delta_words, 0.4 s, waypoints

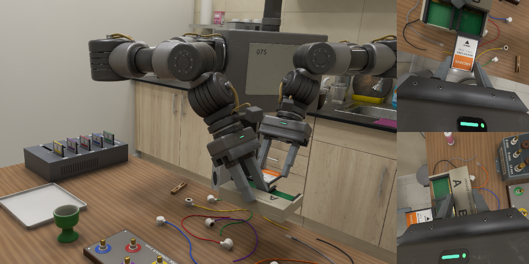R 126 288 606, 45 82 -35, -61 0 -79, 44. L 191 295 747, -30 87 -40, -79 1 61, 53. Camera 414, 1 28 96, 100 -5 0

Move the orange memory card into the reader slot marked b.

R up 1 away 1 tipaway 0 close 10 L left 4 up 1 near 5 tipaway 0 close 9
